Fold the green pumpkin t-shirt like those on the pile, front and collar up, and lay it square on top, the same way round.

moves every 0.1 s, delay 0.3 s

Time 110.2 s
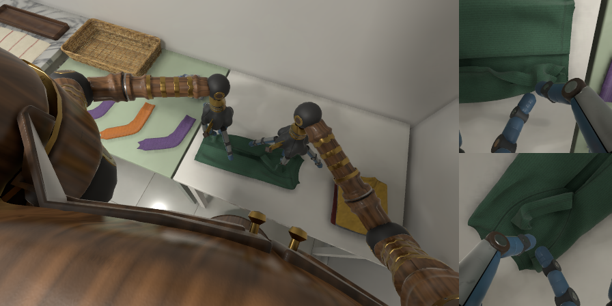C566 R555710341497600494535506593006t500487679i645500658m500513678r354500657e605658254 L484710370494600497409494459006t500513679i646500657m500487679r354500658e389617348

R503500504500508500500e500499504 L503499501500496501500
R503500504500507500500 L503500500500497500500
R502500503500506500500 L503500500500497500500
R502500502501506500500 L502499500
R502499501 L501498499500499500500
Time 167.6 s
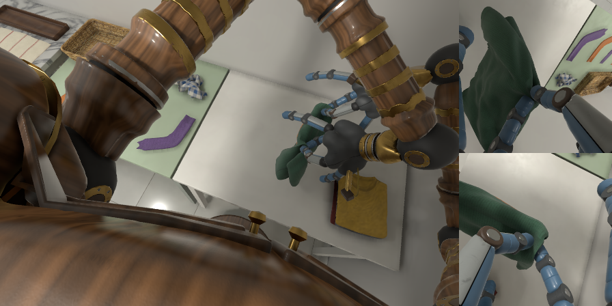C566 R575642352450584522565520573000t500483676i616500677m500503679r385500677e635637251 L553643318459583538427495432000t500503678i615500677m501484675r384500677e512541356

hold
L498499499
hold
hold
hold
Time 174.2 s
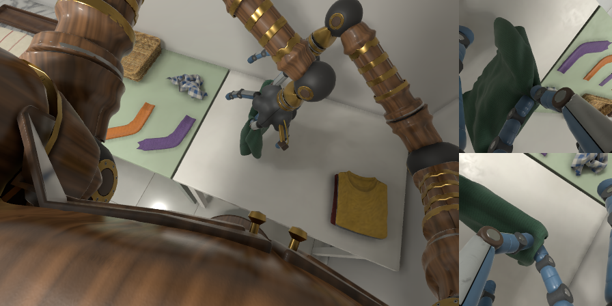C566 R536651386459591509555517582000t500483676i616500677m500503679r385500677e620620295 L517653348467592523440499420000t500503678i615500677m501484675r384500677e462540377

R507518500500499498500 L514521494499500498500
R513521495500500498500 L517523491
R517523493500500498500 L518523491500501498500
R519523492500500498500e507507489 L517521491
R518523493500500498500e507506490 L517520491500500498500
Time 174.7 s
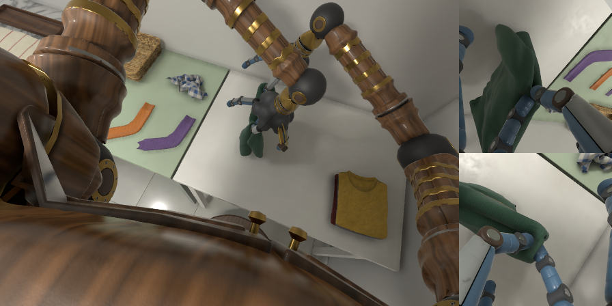C566 R534659390463593506552516584000t500483676i616500677m500503679r385500677e615619300 L520663349470593520442499418000t500503678i615500677m501484675r384500677e461547378

R517522493 L516520491499500498500
R517520493499501499500 L516520491e516517497
R518519493 L517519492e519515496
R518520493500500498500 L518519491500500498500
R518520493500500498500 L518519491
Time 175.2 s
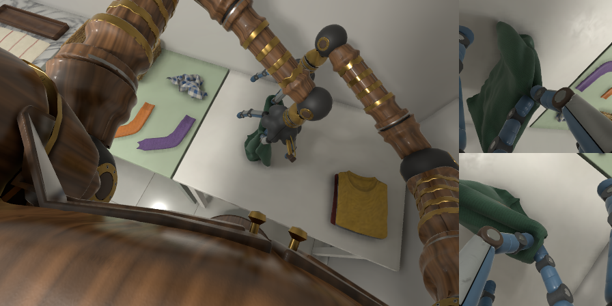C566 R544673386465594505553515584000t500483676i616500677m500503679r385500677e618624293 L530676345472594520442500418000t500503678i615500677m501484675r384500677e470558377

R518518493 L517518491
R518518492500500499500e504503490 L516518491499501499500
R517518492500500498500 L516517491499500498500
R517517493 L516517491
R516517493499500499500 L516517491
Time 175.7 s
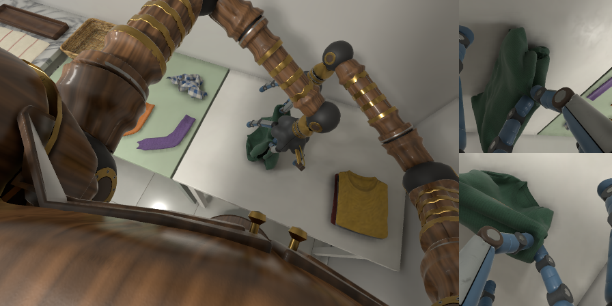C566 R554684383467594504553515583000t500483676i616500677m500503679r385500677e620629286 L539686342474594520442501418000t500503678i615500677m501484675r384500677e480567375

R517515493 L516515492500501498500e514512493
R516515494500500498500 L514515492e513511493
R515515494500501498500 L514514492e512512493
R514515494 L514514492499500498500e511513493
R514513494500500499500 L513513492
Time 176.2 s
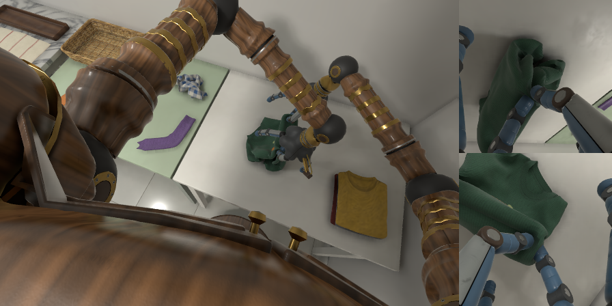C566 R564694379469595503553515583000t500483676i616500677m500503679r385500677e622633280 L548696338476595519442502418000t500503678i615500677m501484675r384500677e488575371

R513512494500500498500 L512512493
R512512494 L512512493499500498500
R512512495499500499500 L512512493
R512511495499500499500e503498499 L511511494
R511510495500500498500 L510510493
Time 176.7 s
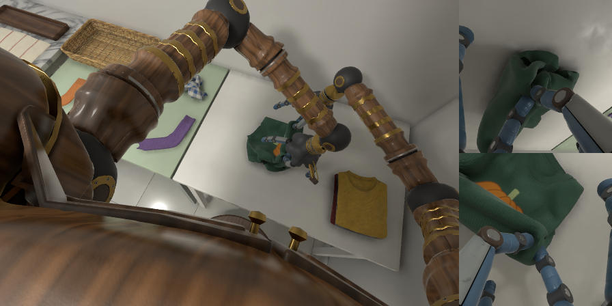C566 R571703376471596503554514583000t500483676i616500677m500503679r385500677e624635275 L556703335477596518442502418000t500503678i615500677m501484675r384500677e494581367

R511509495 L510509493500501498500
R509509496 L509508494
R508508496500501499500 L508508494
R508507496 L507507494499500499500e508506494
R508506496500500499500 L507507495e506504495
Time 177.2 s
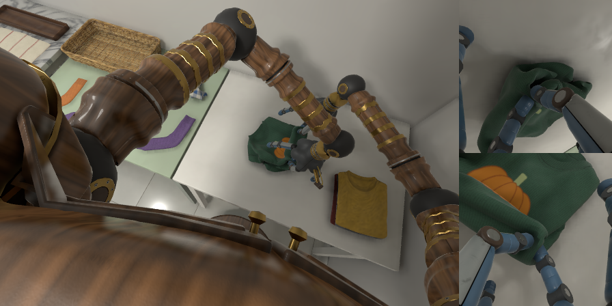C566 R577708373473596502554514583000t500483676i616500677m500503679r385500677e625636271 L561709333479596518442502419000t500503678i615500677m501484675r384500677e498587364

R507506497 L507506495
R505505498500500499500 L506505495500500499500
R502503498
hold
hold
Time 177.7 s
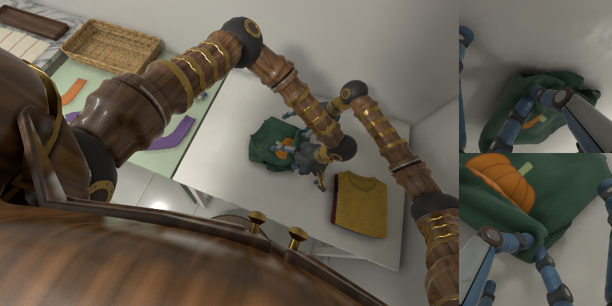C566 R583713372474596502554513583000t500483676i616500677m500503679r385500677e626637269 L566714331480596517442502418000t500503678i615500677m501484675r384500677e502590361

hold
hold
Rt500517490i503500499m500471477r497500499 Lt500481486i503500499m499524485r498500499
Rt500507496i514500493m500491491r488500494 Lt500498495i513500493m499512494r487500493
Rt500497501i521500488m500514499r478500488 Lt500514501i525500485m499497502r481500489
Rt500492503m500519499r479500487 Lt500519501m499490504r477500485
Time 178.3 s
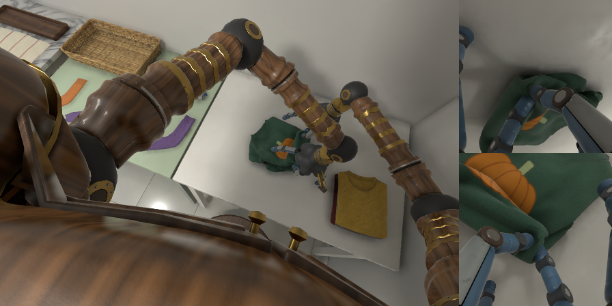C566 R583714371474597502554513583000t500483676i616500677m500503679r385500677e626638269 L567714331481597517442503418000t500503678i615500677m501484675r384500677e502591360

Rt500491504i516500489m500523501r484500489 Lt500519502i514500490m499488505r481500487
Rt500495502i512500491m500514502r489500491 Lt500510501i509500493m499492503
Rm500506501 Lt500503500m500497501
Rm500500501
hold
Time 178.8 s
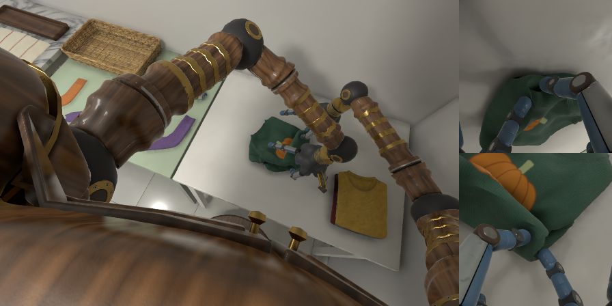C566 R583714371474597502554513583027t500475679i641500662m500522678r359500662e626638269 L567714331481597517442503419028t500524679i641500662m500476679r356500659e502591360

Ri502500498
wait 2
R500494504501497498500 L497495495498500499500
R502489508502494496500 L495491491497499498500
R502488510503492495500 L494489491496499498500
R501489509504492496500 L494490491496499499500
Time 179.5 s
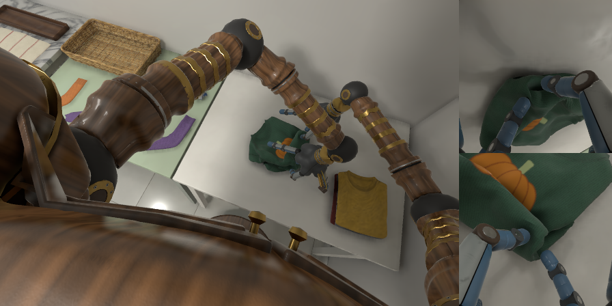C566 R583714371474597502554513583030t500475679i644500659m500525679r354500657e626638269 L567714331481597517442503419030t500525679i646500658m500475679r354500658e502591360

R500490508504493496500 L495491492496499499500
R500491508503493496500 L496492492496500499500
R500493508503491496500e502488513 L496493495497500498500e493497505
R499495508503488496500 L495495496497499498500e492497505
R498495508502486497500 L493496497
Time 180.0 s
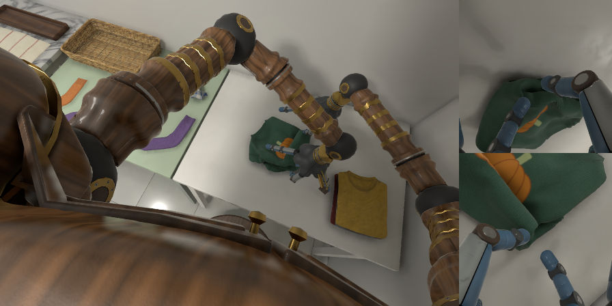C566 R585709376481598504544504590030t500475679i644500659m500525679r354500657e627633273 L565709326483598510443499418030t500525679i646500658m500475679r354500658e497590363

R497495509502485497500 L492496498499499499500
R497495509502485497500 L491495499499500498500
R496496509502485497500t500498500m500502500 L490496500499500498500t500502500m500498500
R494496509502485497500 L488496500499499498500t500507500m500493500
R495496509501485497500 L487497501500499498500
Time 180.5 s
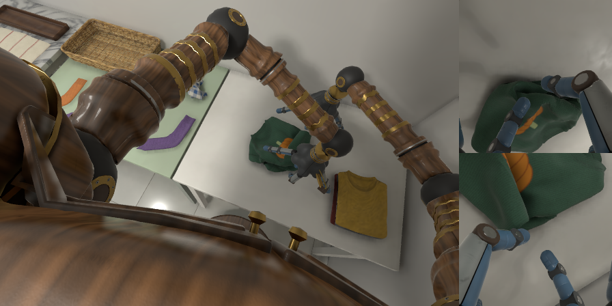C566 R585707381486599505524499597030t500475679i644500659m500525679r354500657e628627279 L563707324485599506444497417030t500525679i646500658m500475679r354500658e493588366

R494496509501484497500e496487518 L487497502500500498500
R494497509502484497500e496488516 L487497503499500498500
R494497509502485497500e494490515 L486497504
R493497508502485497500 L486497504499499499500
R492497508502485497500 L486497504499499498500
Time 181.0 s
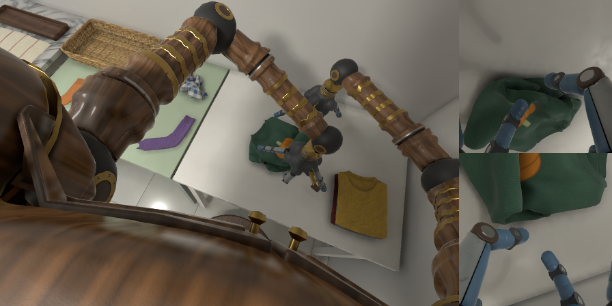C566 R583705387490599504492495600034t500473679i644500659m500526679r354500657e627622287 L557705324490599505444498417043t500532679i646500658m500469679r354500658e486587370

R492498507502485497500 L486498504e484497506
R492498506502485497500 L487499505500499498500e487495505
R492498506502485497500 L488498504
R492498505501484497500 L489498504499500498500
R492499504501484497500 L489499504499500498500
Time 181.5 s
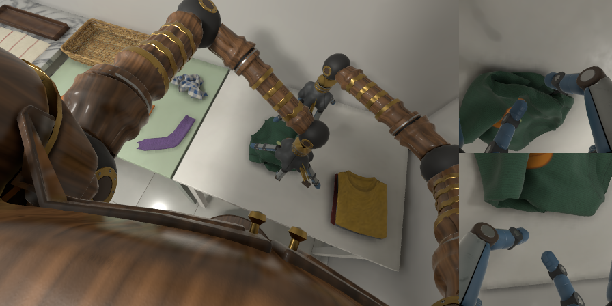C566 R580704391494600505463493593034t500473679i644500659m500526679r354500657e625617293 L550704327493600503445498416044t500532679i646500658m500468679r354500658e477586373

R492499503501484498500 L489500505
R492499503501484498500e495492510 L490500504500499500500
R492499503500484498500 L491500504500499500500
R493499503500484498500 L491500504500499499500
R492500502500484498500 L491500505
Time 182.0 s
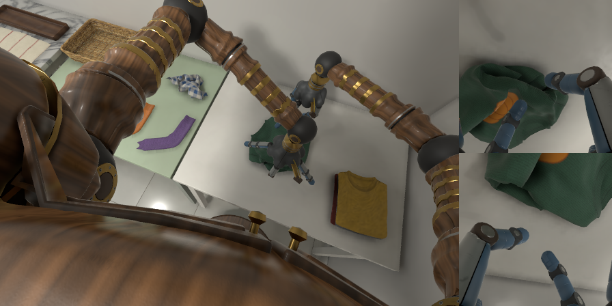C566 R576704394497600506436494577034t500473679i644500659m500526679r354500657e623614297 L545704329496600502446499416044t500532679i646500658m500468679r354500658e469584375

R491499503500483498500 L490500505499499499500
R491499503500483498500 L490500504
R492500502501484498500 L491501504e492497502
R492500502501484498500 L491501504500499499500
R493500502500483498500 L491500504
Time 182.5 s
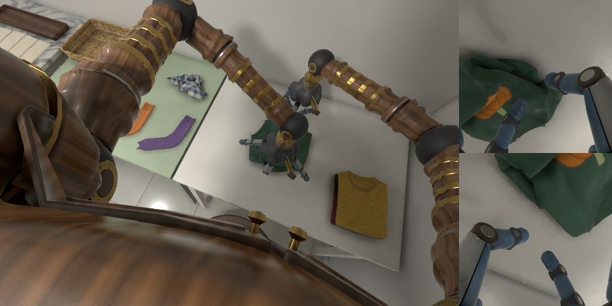C566 R573704396499600506417496556034t500473679i644500659m500526679r354500657e620611302 L541704332497600502447500415044t500532679i646500658m500468679r354500658e463584377

R492500502500483498500e492493510 L491501505
R492500502500484498500 L491501506500499500500
R492500502500484498500 L491501505500499499500
R492500501500484499500 L492501504
R493500501501484499500 L492501504
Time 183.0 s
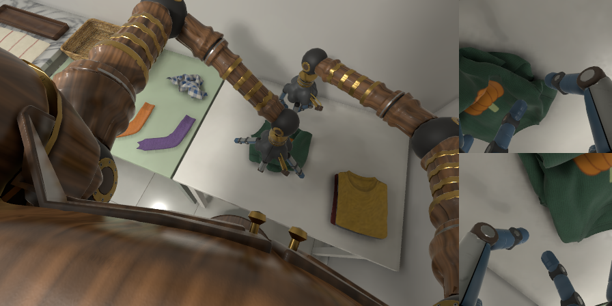C566 R568704398501600506403500523034t500473679i644500659m500526679r354500657e617608305 L535705335498600501448500414044t500532679i646500658m500468679r354500658e457583378

R493501501501483498500 L492501504500499500500
R493501501500483498500 L492501504500499499500e491497501
R493501501500484498500 L492501504500499499500
R493500501500485498500 L492501504
R493501500500485499500e493496507 L493502504500499500500
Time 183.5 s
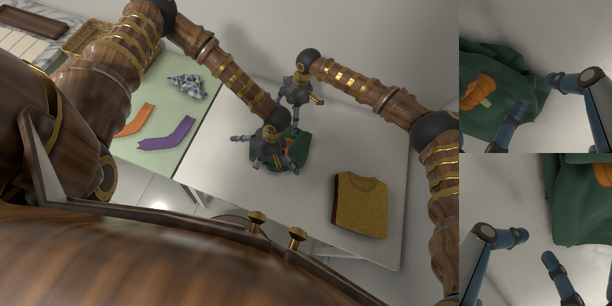C566 R565705400502600507400503495034t500473679i644500659m500526679r354500657e615606308 L532705338499600500449500414044t500532679i646500658m500468679r354500658e451583378

R493501499500485499500 L494502505
R493502498499485499500 L495503506500499500500
R493503498499485500500 L495503506500499500500
R493503498499485500500 L495503507500499500500
R492504497499485499500 L495504507500499500500
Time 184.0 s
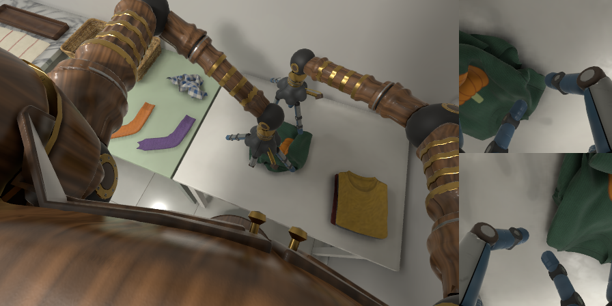C566 R561706400503600507408506462034t500473679i644500659m500526679r354500657e612604311 L527707341500600500451500413044t500532679i646500658m500468679r354500658e447582378

R492504496499485499500 L496504507500499500500
R492504495499485500500 L496504508500499500500
R492505494499485500500e493499504 L496505509500499500500
R492505494499485499500 L497505508500499500500
R492505495500485499500 L497505508
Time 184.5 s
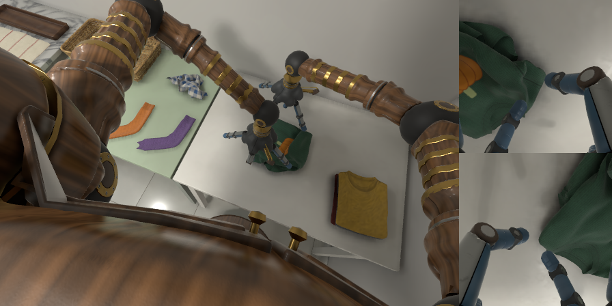C566 R557709400503600506423506437034t500473679i644500659m500526679r354500657e609604312 L525709345500600500453500412044t500532679i646500658m500468679r354500658e443583378

R491505494499485500500 L497505509501499500500e498501500
R492505494499486500500 L498504508
R496503496500492499500 L499502504500499500500
hold
R500498499500500500500
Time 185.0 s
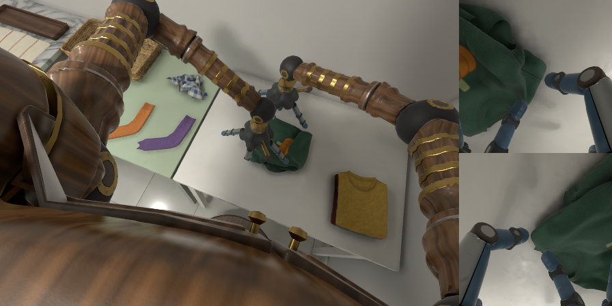C566 R552712397502600505444505417034t500473679i644500659m500526679r354500657e607605314 L523712351500600500454500411044t500532679i646500658m500468679r354500658e441584378

hold
hold
hold
hold
R501499498 L501499499
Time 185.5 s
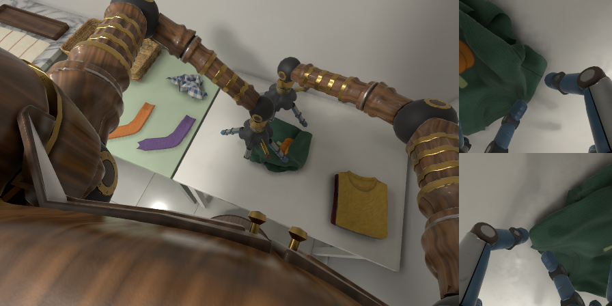C566 R551713397502600504450505413034t500473679i644500659m500526679r354500657e606605314 L523713352500600500455500411044t500532679i646500658m500468679r354500658e440584378

R502499498 L502499499
hold
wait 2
R500502499500499501500 L500502500500497500500
R501505500499498501500 L501504502500494500500
R502507500499496500500 L502506503500492500500
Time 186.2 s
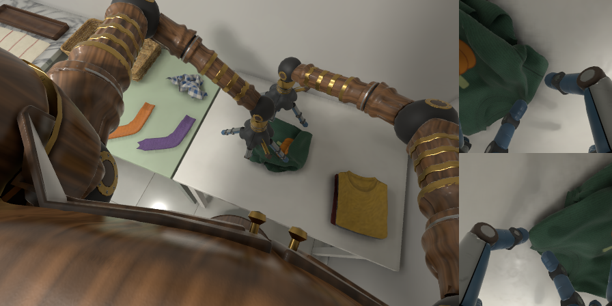C566 R551713396502600504450505413034t500473679i644500659m500526679r354500657e607605314 L523713352500600500455500411044t500532679i646500658m500468679r354500658e441584378

R502509500499496500500 L503507502501491500500e503509498
R502510500499496501500 L502509502501489500500e503509498
R501510500499495501500 L502511502500489500500
R500510500499495501500 L501512501500491500500
R500510500499496500500 L500512500501494500500
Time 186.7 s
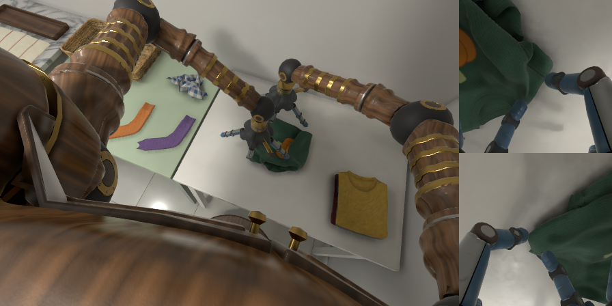C566 R552716397501600503455503411034t500473679i644500659m500526679r354500657e605606314 L524716353500600500466500406044t500532679i646500658m500468679r354500658e441587377

R500509499499497500500 L500510499501496500500
R500506499 L500508498500497500500
R501502499500499500500
hold
R500499498 L500499499
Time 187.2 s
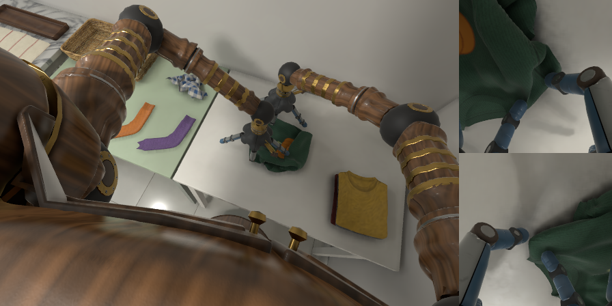C566 R552722397500600500462500408034t500473679i644500659m500526679r354500657e601609314 L524722354500600500480500402044t500532679i646500658m500468679r354500658e441594375

hold
hold
hold
R500500499 L501500499
R500502499 L501501499
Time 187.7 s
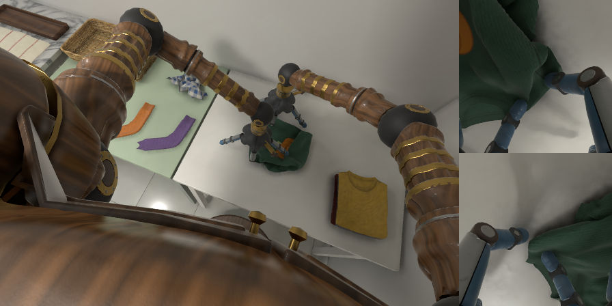C566 R552723397500600500463500407034t500473679i644500659m500526679r354500657e600610314 L524723354500600500481500402044t500532679i646500658m500468679r354500658e441594375

R500502499
R501502499
R501502498 L500501499
R500502498
R500502499
R500502499t500503500i502500498m500498500 L500500499t500497500m500504500
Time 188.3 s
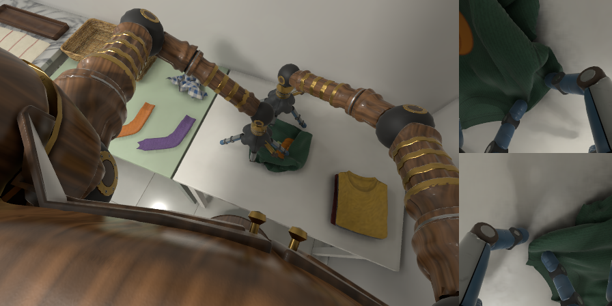C566 R552725397500600500463500407034t500473679i644500659m500526679r354500657e600611314 L525724354500600500481500402044t500532679i646500658m500468679r354500658e441595375

Rt500506500m500496501 L500501499t500495500m500506500
Rm500496501 L500501499t500495500
Rt500506500m500496501 Lt500495500m500506500
Rt500506500m500496501 L500501499t500495500m500506500
Rt500506500m500496501 Lt500495500m500506499
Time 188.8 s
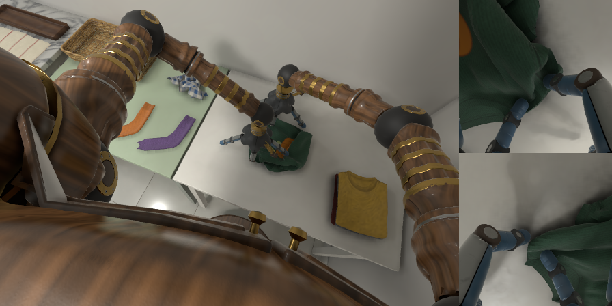C566 R552725398500600500463500407025t500477679i643500660m500522678r354500657e599611315 L525724355500600500481500402036t500528679i646500658m500472679r354500658e441595375

Rt500506500m500496501 Lt500495500m500507499
Rt500506499m500501500 Lt500495500m500506500
Rt500506499 L500501499t500495500m500506500
Rt500505500 Lt500495500m499506500
Rt500505500 Lt500494500m499507500
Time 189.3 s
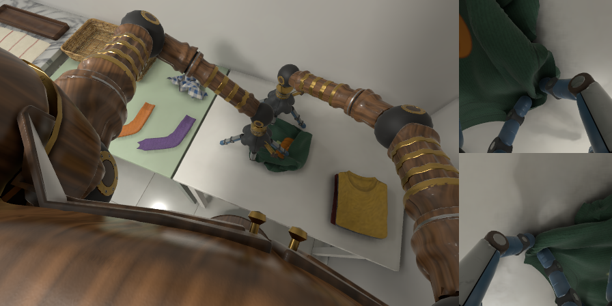C566 R552725398500600499463499407010t500486679i643500660m500516679r354500657e599611315 L525725355500600500481500402021t500520679i646500658m500479679r354500658e441596375

Rt500505500 Lt500494499m499501499
Rt500506501 Lt500494500
Rt500507499m500496498r501500501 Lt500495500
Rt500513491i499500500m500481490r506500505 Lt500495500
Rt500521483i496500504m500469480r508500506 L500501498t500494500
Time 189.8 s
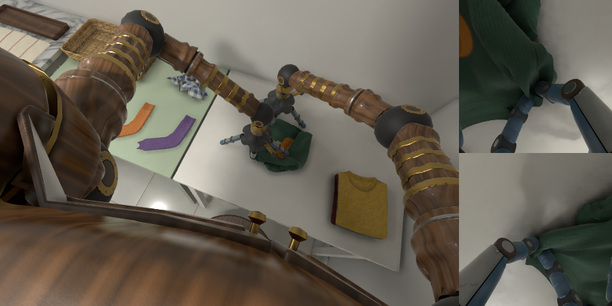C566 R552725398500600500463500407004t500494679i643500660m500518678r354500657e599611315 L525725355500600500481501402007t500512679i646500658m501485679r354500658e441596375

Rt500523482i493500506m500466477r508500506 Lt500494501
Rt500523483i493500505r508500506 L500502499t500493499m500507497
R501502499i493500505r508500506 Lt500487490i497500503m500522488r504500503
Ri493500505r508500505 L499502500t500480483i493500506m500534478r507500506
Ri493500504r508500505 L499501499t500477481i491500507m500536475r508500506
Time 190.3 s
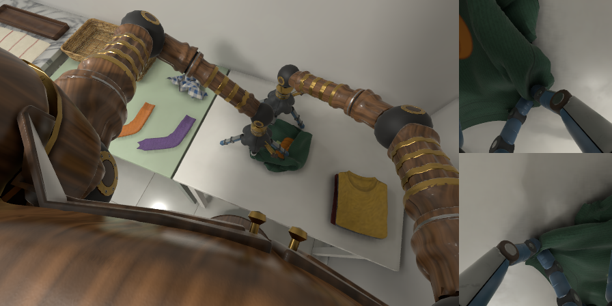C566 R552725398500600500463500407000t500497679i637500665m500516677r362500664e599611315 L525725355500600500481500402002t500503680i646500658m500482680r354500658e441596375

Rr508500505 Lt500476482i492500506r508500506
Ri497500502r508500505 L500501499t500476483i492500506r508500506
Ri494500503r509500504 Li492500505r508500505
Ri495500503r508500504 L500502499i492500505r508500505
Ri497500501 Li492500505r508500505
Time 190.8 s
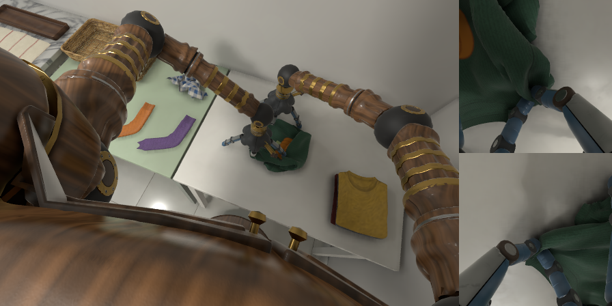C566 R552725398500600500463500407000t500497678i626500672m500516677r375500672e599611315 L525725355500600500481500402000t500504679i637500665m500486678r364500666e441596375

Ri497500501 Li492500505r508500505
L500501499i492500505r509500505
Ri496500502 Li493500504
Ri496500502r501500500 L500502499r504500502
Lr503500501
